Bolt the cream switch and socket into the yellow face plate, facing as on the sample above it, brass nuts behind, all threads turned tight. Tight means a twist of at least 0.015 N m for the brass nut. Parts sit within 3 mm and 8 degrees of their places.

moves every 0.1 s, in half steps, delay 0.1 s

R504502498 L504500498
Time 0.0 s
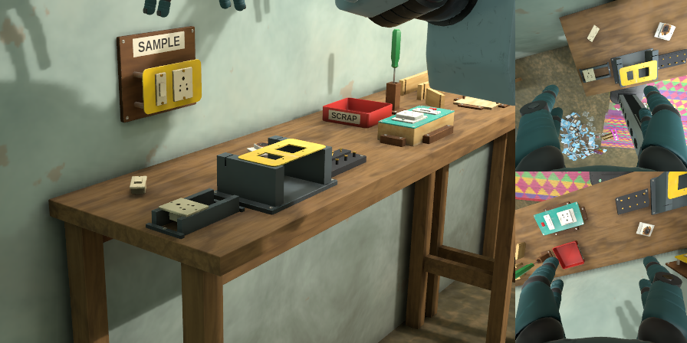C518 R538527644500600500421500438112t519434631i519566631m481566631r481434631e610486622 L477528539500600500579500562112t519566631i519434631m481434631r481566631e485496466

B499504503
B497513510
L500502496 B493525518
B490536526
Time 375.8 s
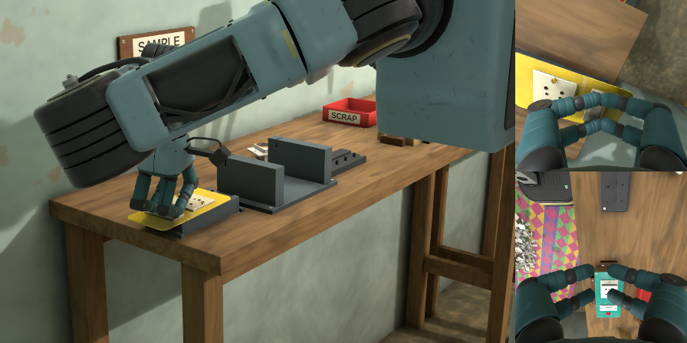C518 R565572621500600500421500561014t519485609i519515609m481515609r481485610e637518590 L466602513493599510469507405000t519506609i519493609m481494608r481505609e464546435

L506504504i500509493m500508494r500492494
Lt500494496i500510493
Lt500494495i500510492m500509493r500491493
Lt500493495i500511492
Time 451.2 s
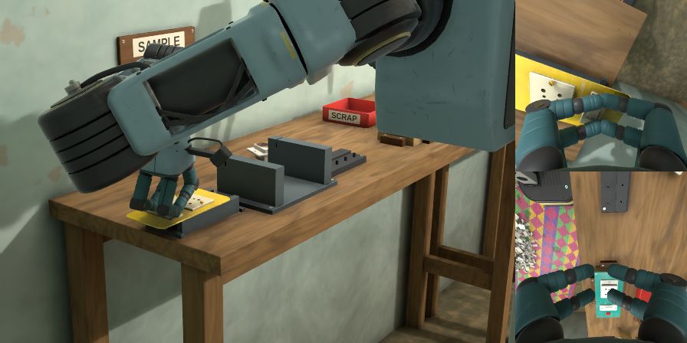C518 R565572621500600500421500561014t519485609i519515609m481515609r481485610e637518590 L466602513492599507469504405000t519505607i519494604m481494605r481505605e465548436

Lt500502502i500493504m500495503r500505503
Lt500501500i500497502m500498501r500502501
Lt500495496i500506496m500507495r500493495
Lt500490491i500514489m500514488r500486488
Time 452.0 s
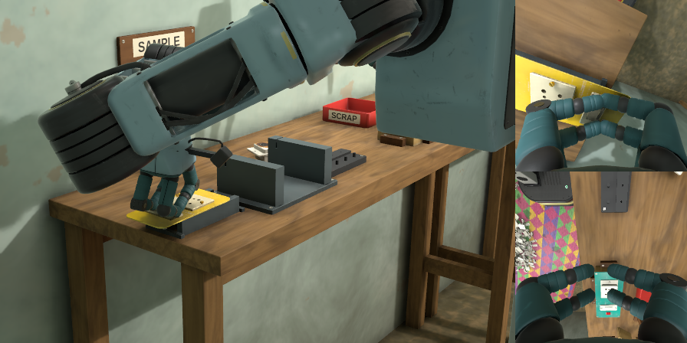C518 R565572621500600500421500561014t519485609i519515609m481515609r481485610e637518590 L466602513492599507470504405000t519505607i519495603m481495604r481505604e465548436

Lt500500501i500495503m500498502r500502502
Lt500502501i500493504m500495503r500505503
Lt500501500i500497502m500498501r500502501
Lt500495495i500506495m500506494r500494494
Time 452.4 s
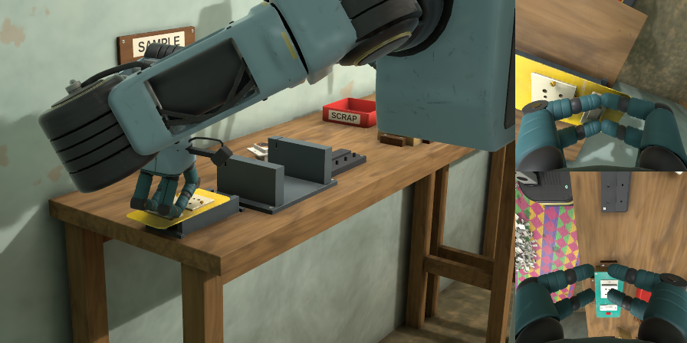C518 R565572621500600500421500561014t519485609i519515609m481515609r481485610e637518590 L467602513492599507470504405000t519507608i519490606m481492606r481508607e465548436

Lt500490491i500514488m500513487r500486487
Lt500489491i500513489m500513488
Lt500491493i500509494m500510492r500489492
Lt500494495i500505497m500507495r500493495
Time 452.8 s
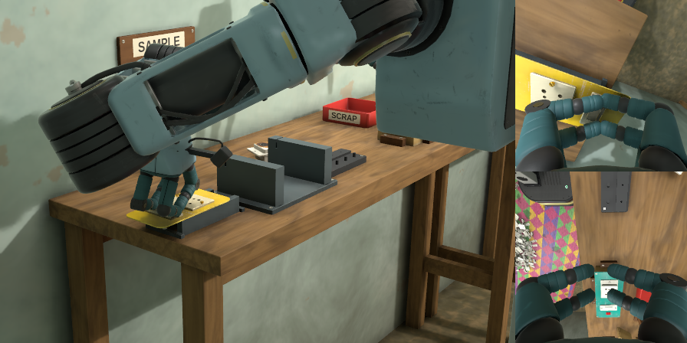C518 R565572621500600500421500561014t519485609i519515609m481515609r481485610e637518590 L466602512492599507470504405000t519505606i519495602m481495603r481505603e465548436

L503500503t500498497i500501499m500503498r500498497
L501498502t500506501i500494503m500493503r500507502
L500494500t500512503i500487506m500486505r500515505
L499490498t500512503i500487506m500485505r500515505
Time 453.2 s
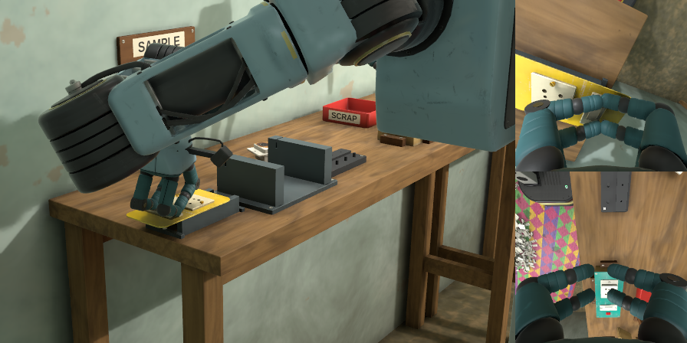C518 R565572622500600500421500561014t519485609i519515609m481515609r481485610e637518590 L466602513492599507470504405003t519510607i519491605m481490605r481510605e465548436

L502492499t500508502i500491504m500490504r500510504
Lt500502501i500497502m500497502r500503502
hold
Lt500499500i500501500m500502500r500498500
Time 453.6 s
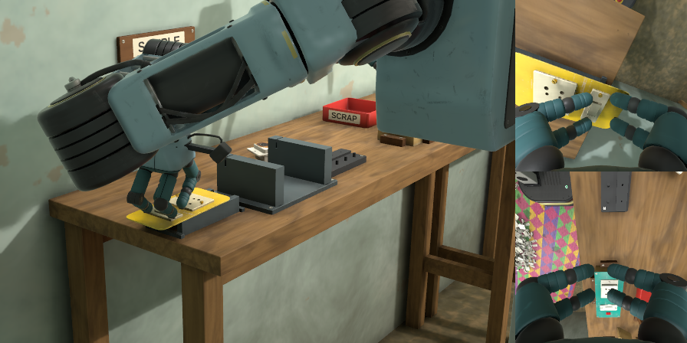C518 R565572621500600500421500561014t519485609i519515609m481515609r481485610e637518590 L466601512492599507470504405017t519517610i519483609m481482609r481518609e464547436

Lt500499500m500502500r500498500
Lt500499500i500501500m500502500r500498500
Lt500499500i500501500m500502500r500498500
Lt500499500i500501500
Li500501500
Lt500499500m500501500r500499500
hold
Li500501501m500501500r500499500
Lm500501500r500499500
L499506503i500501500
L496510506
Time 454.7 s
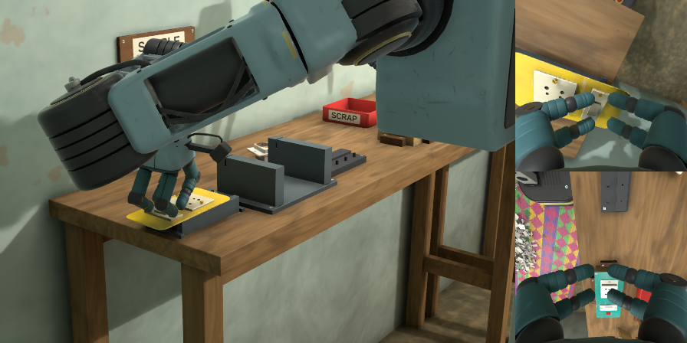C518 R565572621500600500421500561014t519485609i519515609m481515609r481485610e637518590 L466601513492599507470504405014t519515609i519485609m481485609r481515609e464547436

L496512506
hold
hold
hold
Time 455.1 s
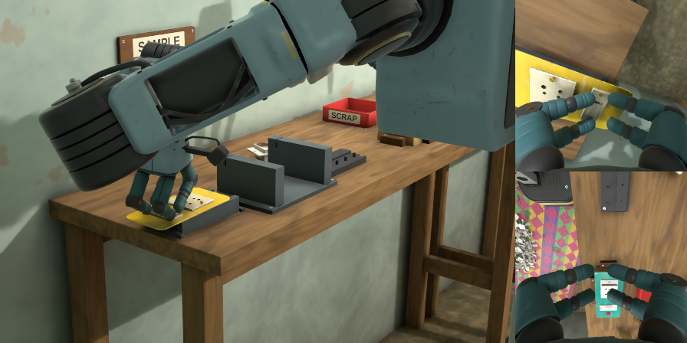C518 R565572621500600500421500561014t519485609i519515609m481515609r481485610e637518590 L465602513492599507470504405013t519515609i519486609m481485609r481515609e465548436

hold
Lt500499500
hold
Lt500495500i500505500m500505500r500495500
Lt500495500
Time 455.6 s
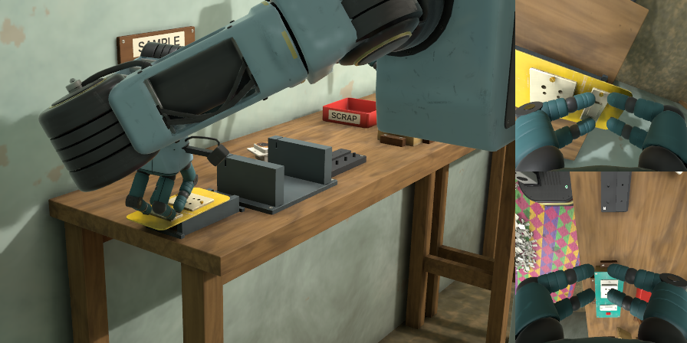C518 R565572621500600500421500561014t519485609i519515609m481515609r481485610e637518590 L465602513492599507470504405009t519512609i519487609m481487609r481513609e465548436

Lt500495500i500499500m500505500r500495500
Lt500495500i500498500m500505500r500495500
Lt500495500m500505500r500495500
Lt500496500m500505500r500495500
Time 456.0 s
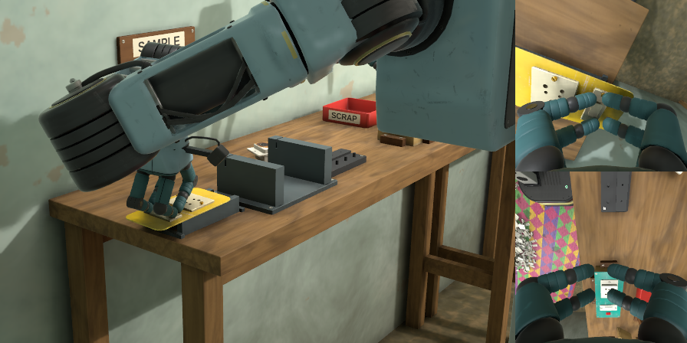C518 R565572621500600500421500561014t519485609i519515609m481515609r481485610e637518590 L465602513492599507470504405004t519507609i519486609m481493609r481508609e465548436

Lt500499499i500502499m500501499r500498499
Lt500496495i500510494m500507493r500493493
Lt500492492i500516488m500513487r500487487
Lt500491491i500516487m500515485r500485485
